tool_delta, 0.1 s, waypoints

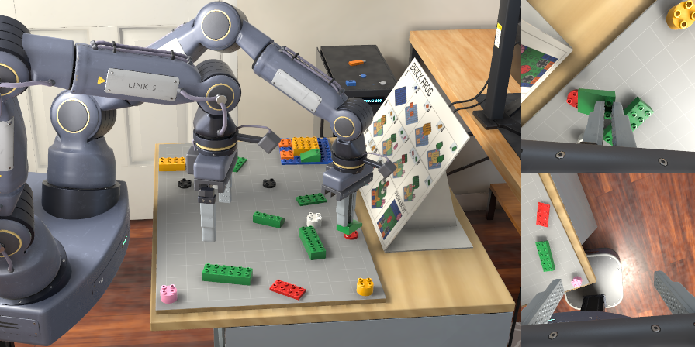R -64 743 1193, 0 100 0, -17 0 -99, 110. L 179 942 1500, 0 100 0, -67 0 -75, 9. Base. Camera 1031, 0 49 87, 100 -1 0

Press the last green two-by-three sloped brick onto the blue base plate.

R500500500500500500500 L472474499500500481491 B500500500
